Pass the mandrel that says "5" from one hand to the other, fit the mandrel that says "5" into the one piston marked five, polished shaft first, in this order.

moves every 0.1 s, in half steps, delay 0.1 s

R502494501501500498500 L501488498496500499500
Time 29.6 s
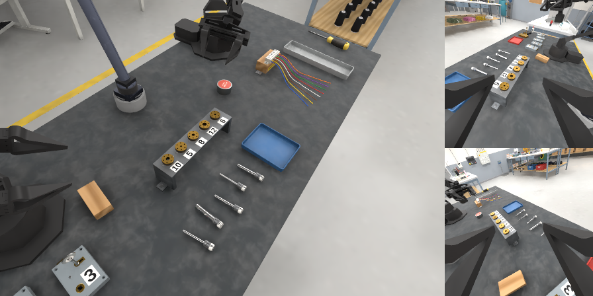C553 R445592304585539537536509407066 L506609408474537411403489523066

R506498502494496498500 L503486497495504496500
R514502508488490497497 L506484493491510489497
R531514515474478497500 L513476485484524475500
R549526524457462496495 L522468473478540460496
R567540534440448498500 L532458461470554446500
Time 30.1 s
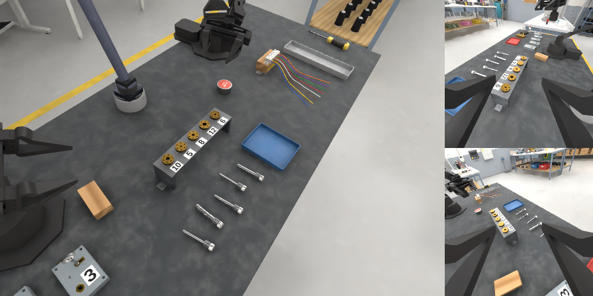C553 R447593306582541539542502409060 L506608407471535411405497530061

R585548543426436496496 L540454453465566434497
R596556550420430496500 L548450449461574426500
R605560555416426495497 L553448444459576424496
R608562558418428495500 L560446442459578424500
R614564561419430494496 L563444439460578422496
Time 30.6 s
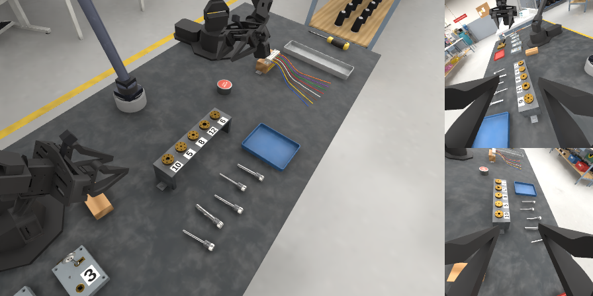C553 R463605313564562545575464444053 L513600398447534422437546563054

R617564562423432493500 L569442434458578421500
R621564564425432493497 L573442433458578420497
R621564564427434494500 L573444433459574424500
R624562562427436492496 L570446437464570428500
R624562562429438492500 L558452448469558439500
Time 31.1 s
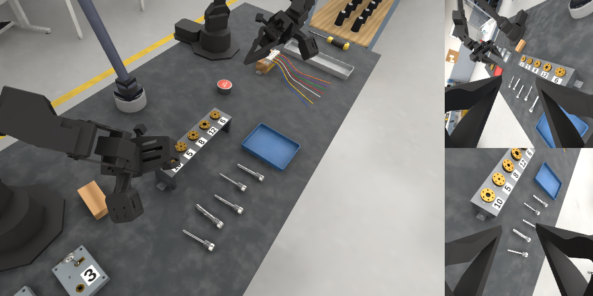C553 R482617323548581535586449499046 L524592387433546442499578563047

R624562562431438493497 L544462463476542454500
R618566561433440493500 L527472479483528470500
R609572556436442492500
R593578547440446493500
R578580539445450495497
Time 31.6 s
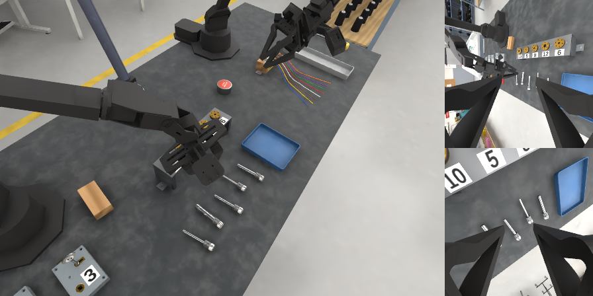C553 R503632334540591513575460553039 L533587379433558454537580547047

R561568528455460496500
R544550521468470495500
R529528515481480495500
hold
hold
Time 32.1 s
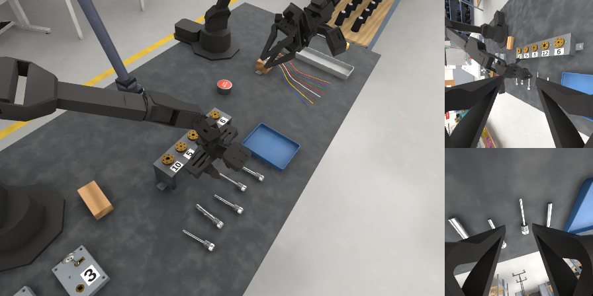C553 R513647338538592496557480580036 L533587379433558454538580546047

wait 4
R511488505
hold
hold
R520498504500494494497
R530510504500490494493
R541524503500488494500
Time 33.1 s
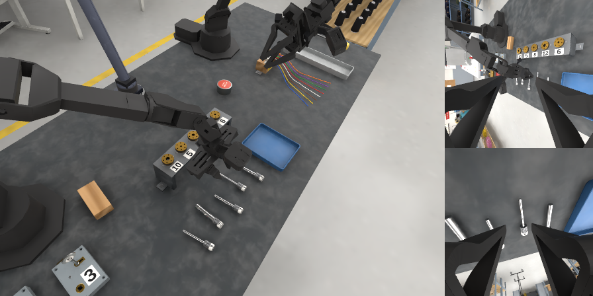C553 R514648339539592495556481581033 L533587379433558454538580546047

R543530502500490494496
R541530501500492494500
R535526500
R529516500
R525506501
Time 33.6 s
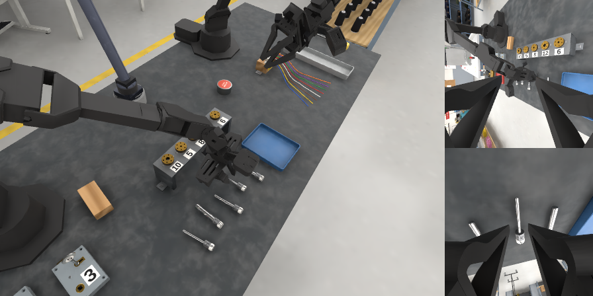C553 R519656339540592497550481585025 L533587379433558454538580546047

R520496502
R516490502501498496497
R514488502
hold
hold
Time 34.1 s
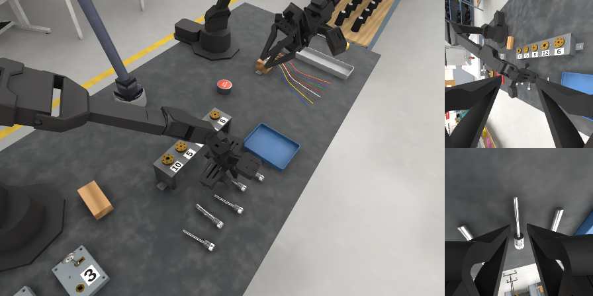C553 R520658339540591497549481585022 L533587379433558454538580546047

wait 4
R512490501501500496496
R512492501501500496478
R512492501
R512490501
R512488501502500494500
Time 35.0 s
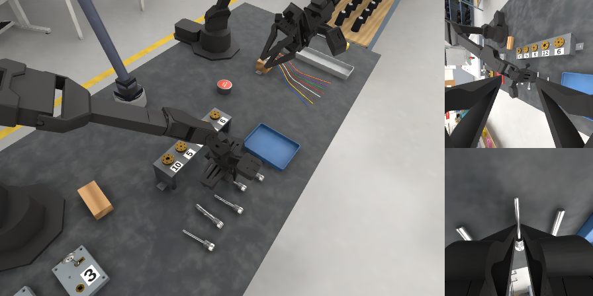C553 R521659339540592497549481585005 L533587379433558454538580546047

hold
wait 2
R508480500502500494500
R508470502500498494500
R507448504501492490500
R504422507501486484500 L496484501
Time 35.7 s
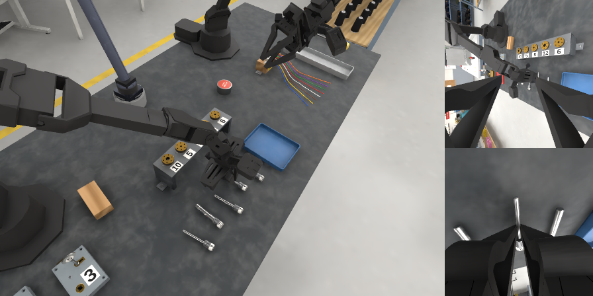C553 R521659339541591497549481585004 L533587379433558454538580546047

R499386516501476475500 L494486498
R497350526502470465500 L490490497
R490330541504464457500 L484498491
R484326549504460455500 L475510485
R473332559505458454500 L463524475
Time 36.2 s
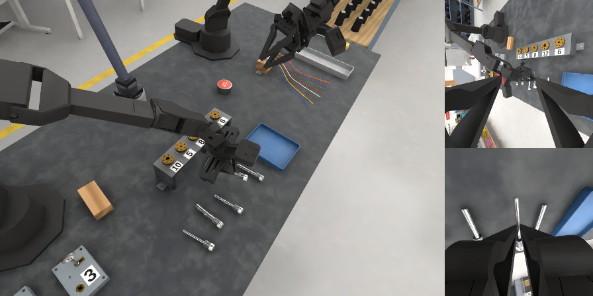C553 R520647341549587502534479592004 L533587379433559454539580546047

R465338565504458455500 L454534470
R456346573504462457500 L447540466
R451352576503464461500 L446544464
R449364577504470466500 L449544467
R451376571504474470500 L454540470
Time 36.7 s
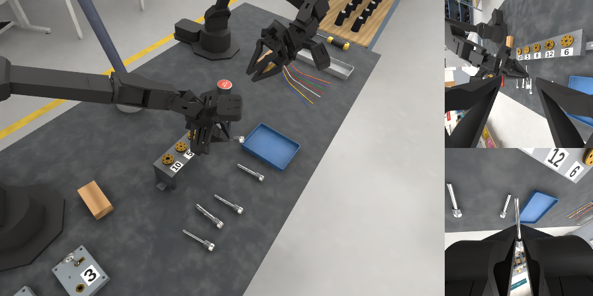C553 R514627351564575516506475597004 L526594374433559454539580545047

R458394559505480476500 L463528477
R467412543505486481500 L474518482
R478432525504492485500 L482508489
hold
R491454504
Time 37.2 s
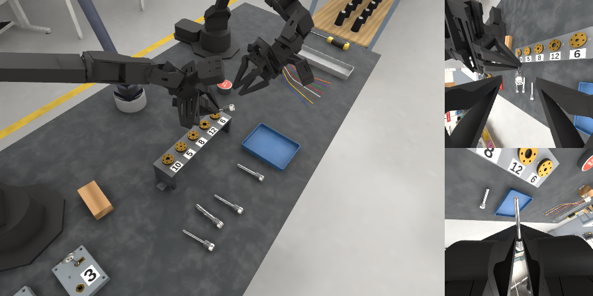C553 R507613364569567526488475596004 L519602369433559454539580545047

hold
hold
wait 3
L493492490497504503500
L488494482498506508495
L482498474499508512500
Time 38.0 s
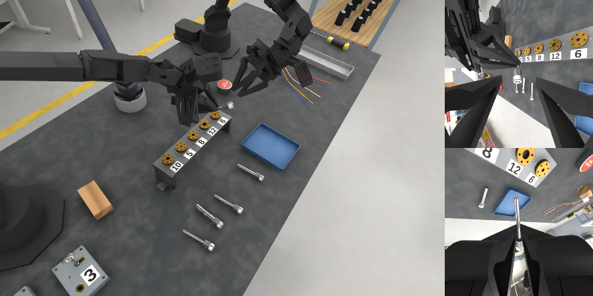C553 R506613364570567526488475596004 L518603369433559454539580546047

L477500471499508512493
L475504470497506510500
L477504473496504507496
L479504479
L481502486497502503500
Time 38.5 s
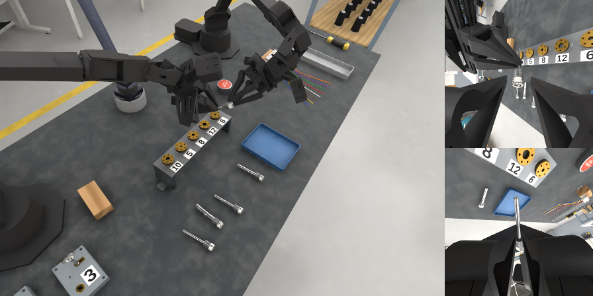C553 R506613364570567526488475596004 L515607364428555458535582546032

L486496490
hold
hold
L497482497
hold
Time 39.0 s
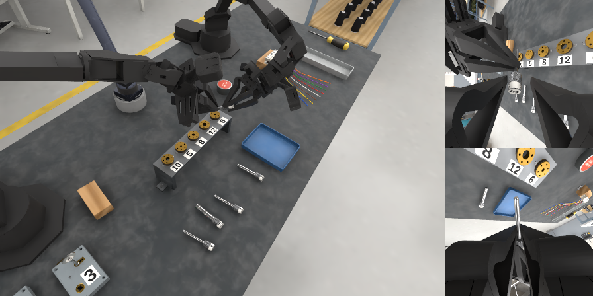C553 R506613364570567526488475596004 L513610363427554459534582546032

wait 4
L495474495494500500495
L494468492494500500468
L494466492
hold
hold
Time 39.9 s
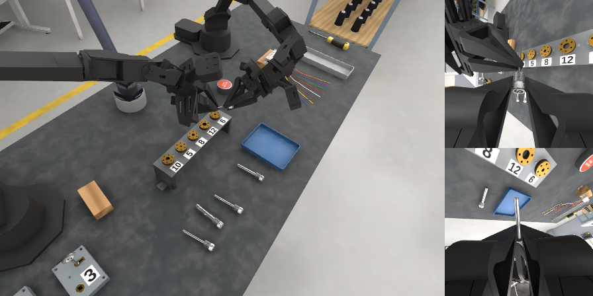C553 R506612364570567526488476596004 L513608362427554459534582546015

hold
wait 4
R496460501504500493520
hold
hold
hold
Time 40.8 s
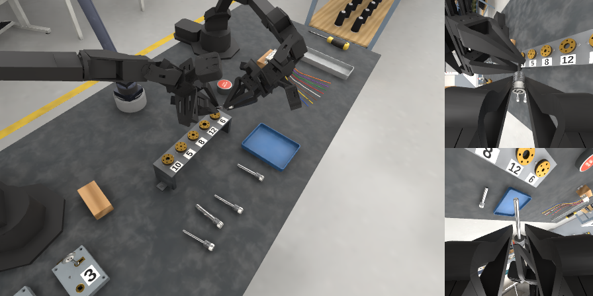C553 R506612364570567526488476596021 L513608362427554459534582546015

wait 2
R494456500
R490450499 L495476496494502498500
R481442495505498491500 L492476498493504494500
R470430487 L487476496491506487500
R453426476500492494505 L480476496488512478500
R433430464495486496500 L472474496482516468500
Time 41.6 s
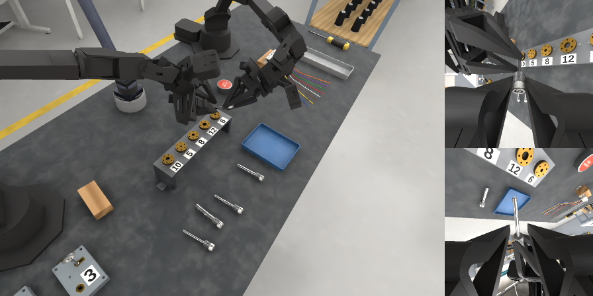C553 R505610364570567526488476596024 L513608362427555459536581545015

R414442451487480501508 L466470496476522460500
R402456437482474503500 L460466495474524453500
R391472430478470504507 L460456495471526450500
R385486428478468504500 L458446494469526448500
R380494431480470505506 L457438496467526447500
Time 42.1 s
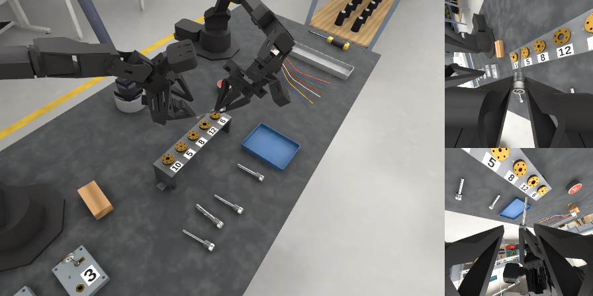C553 R490605356563572528474486596043 L507611361437568464560573532015

R377502436482474505500 L459430497465526448500
R381504443484478504504 L459422497463526448500
R389504452487482502500 L459420497463526448500
R409502462489484501500 L459420497463526448500
R431500472492488500500 L459422497462526450500
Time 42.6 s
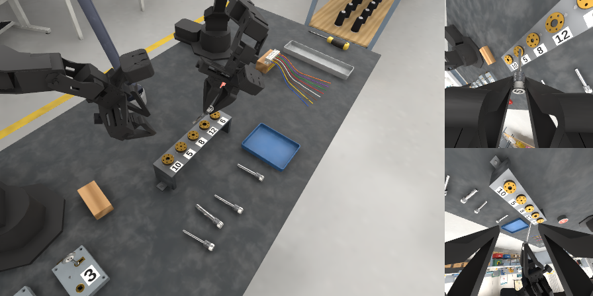C553 R468608344554580528457497590053 L500612360455582464585552511015

R453496482 L461426497466524453500
L463436498468522458500
R485490496501498496503 L465446500472520461500
R492488498501498496500 L466452501472518465500
R494488498 L468454501475516470500
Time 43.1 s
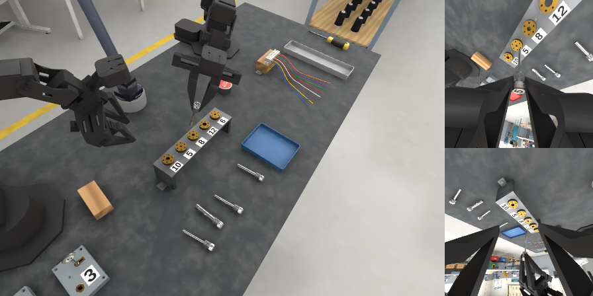C553 R459610341551581527453500588055 L493610358474587457597524490015

L472452503476514474500
L476452504479512478500
L482448503480508484500
L488444505482506489500
L493442504
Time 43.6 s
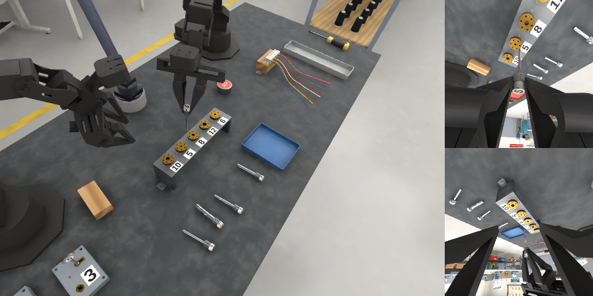C553 R459610341551582527453500588056 L488612357485587453598506479015

hold
hold
hold
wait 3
L496464499
L492486491
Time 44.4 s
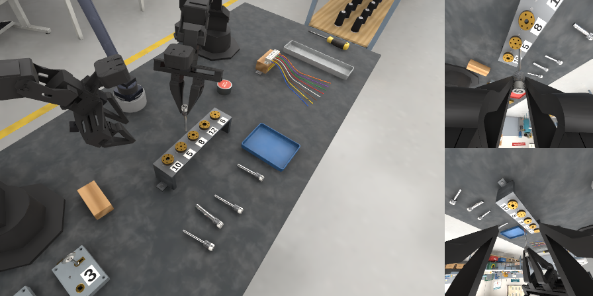C553 R459610341551582527453500588056 L488612357486587452598503478015

L485506479
L480518474
L483520481
L486518490
L492506498
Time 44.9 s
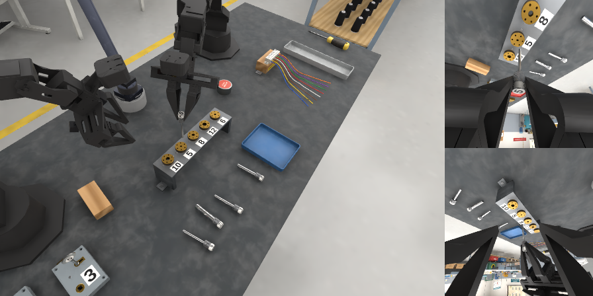C553 R459610341551582527453500588056 L486616354486585449597502478015

L496504501
L496504501
L498502499
hold
L498490499
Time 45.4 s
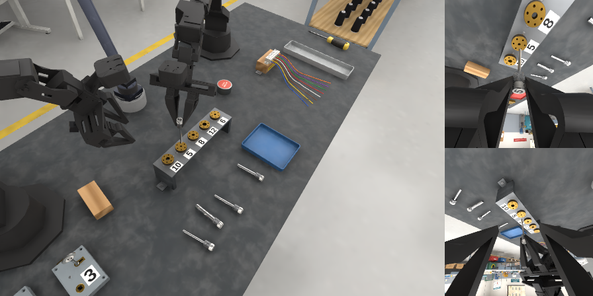C553 R459610341551582527453500588056 L485621354486585449597502478015

hold
hold
hold
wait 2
L496484499
L494486500
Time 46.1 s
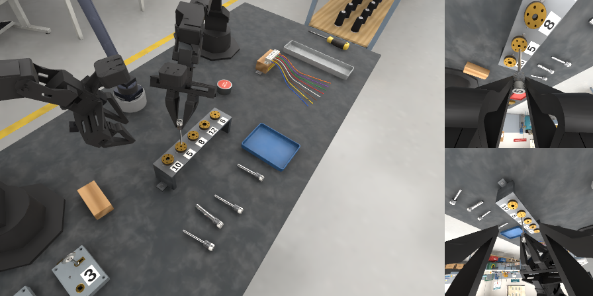C553 R459610341551582527453500588056 L485622354486585449597502478015

L494490500
L496492501
L496492499
L498494499
L496494499
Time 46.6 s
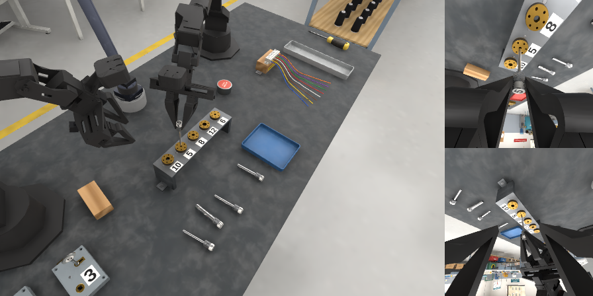C553 R459610341551582527453500588056 L484623354486585449597502478015

L496496499
hold
hold
hold
hold
hold
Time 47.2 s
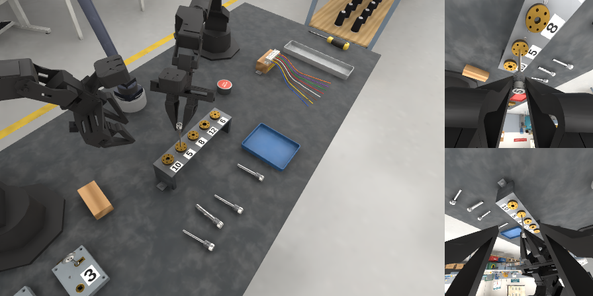C553 R459610341551582527453500588056 L485625354487585449598502478015

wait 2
L499498498
L501510496
L502520494
L502526494
L501536496
L501538496
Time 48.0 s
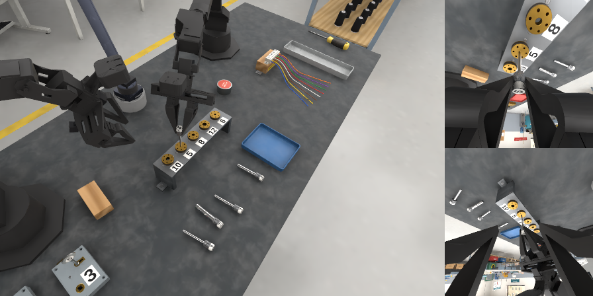C553 R459610341551582527453500588056 L485628354486584448597502478015

L501538496
L501536498
L501530498
L499526498
L499520498
